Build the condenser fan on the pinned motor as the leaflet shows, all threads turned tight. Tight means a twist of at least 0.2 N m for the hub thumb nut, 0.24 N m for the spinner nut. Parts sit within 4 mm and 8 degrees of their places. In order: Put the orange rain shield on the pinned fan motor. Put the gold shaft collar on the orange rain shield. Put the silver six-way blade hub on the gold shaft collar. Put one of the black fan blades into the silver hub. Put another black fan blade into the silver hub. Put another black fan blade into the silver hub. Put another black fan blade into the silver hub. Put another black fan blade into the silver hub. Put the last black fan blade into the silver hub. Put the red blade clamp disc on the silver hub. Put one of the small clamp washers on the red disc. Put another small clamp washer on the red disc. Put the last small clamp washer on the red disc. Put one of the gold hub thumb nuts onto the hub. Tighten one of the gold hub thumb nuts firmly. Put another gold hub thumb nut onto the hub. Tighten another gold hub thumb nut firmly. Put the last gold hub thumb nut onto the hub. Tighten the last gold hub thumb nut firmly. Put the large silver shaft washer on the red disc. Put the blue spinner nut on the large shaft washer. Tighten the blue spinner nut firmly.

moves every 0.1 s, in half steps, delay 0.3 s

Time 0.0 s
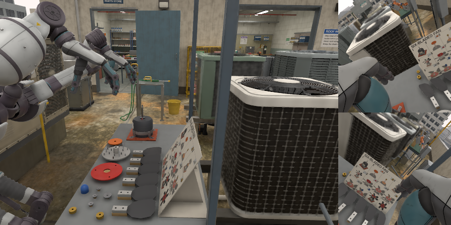C518 R438544441500600500600500508119t521486652i530630654m506630655e372551350 L436555551501600500400501492119t521514652i530370654m506370654e363546645

hold
R498494500e512508505 L500494500e512510497
R498480500e529516511 L498480500e530524491
R498464502e541512520 L498464500e541524486
R500452500500500500500e543502524 L500450500e543516480
R500442500e543494530 L500442500e543506476
R500444500e535486528 L498446498e535498478
R500454500e527484521 L500456498e525490481
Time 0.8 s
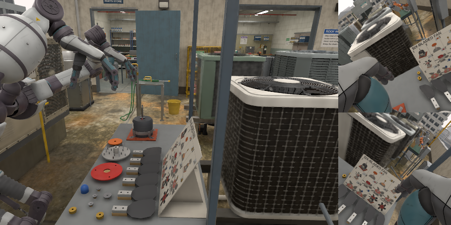C518 R437539441500600500600500508119t521486652i530630654m506630655e376553352 L436550551501600499400501492119t521514652i530370654m506370654e368550644

R500456500e525482521 L502456500e523490481
R502456500e521478521 L502454500e525490479
R502460502e511472513 L502460500e525496477
R502474500e498470502 L502474498e521500481
R502490500 L502490500e511504488
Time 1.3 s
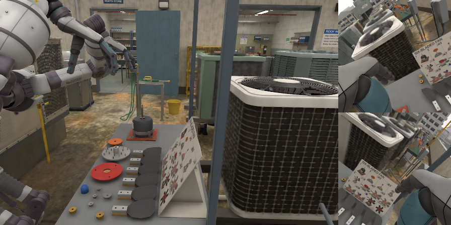C518 R437525440500600500600500508119t521486652i530630654m506630655e385550359 L435536551501600499400501492119t521514652i530370654m506370654e376549638

Le506506494
hold
hold
L500498500
hold
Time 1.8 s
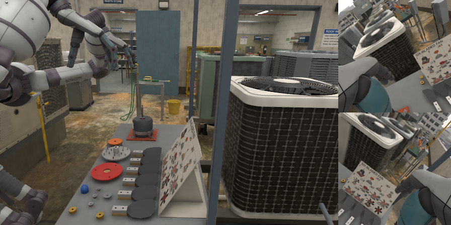C518 R438521440500600500600500508119t521486652i530630654m506630655e385545360 L436533551500600500400500492119t521514652i530370654m506370654e380549635

B500503500
B501507500
B502513501
B503518501
B504523502
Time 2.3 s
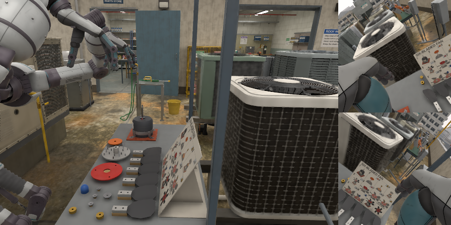C518 R438521441500600500600500508119t521486652i530630654m506630655e385545360 L436532551500600500400500492119t521514652i530370654m506370654e380549635

B505527502
B505531502
B506534502
B506537502
B507539503
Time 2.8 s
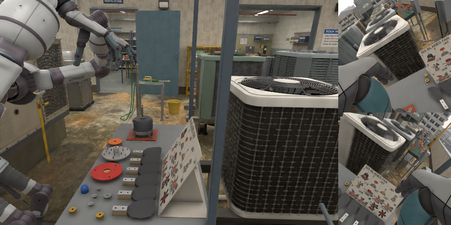C518 R439521453500600500600500509119t521486652i530630654m506630655e387545370 L437532563500600500400500492119t521514652i530370654m506370654e380549645

B506539503
B507539503
B506538502
B506537502
B506535502
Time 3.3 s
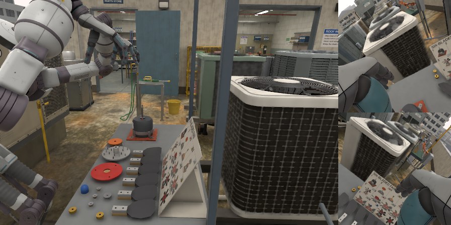C518 R441521474500600500600500509119t521486652i530630654m506630655e390545390 L438532584500600500400500491119t521514652i530370654m506370654e381549665

B506532502
B505528502
B504524502
B503519501
B502514501
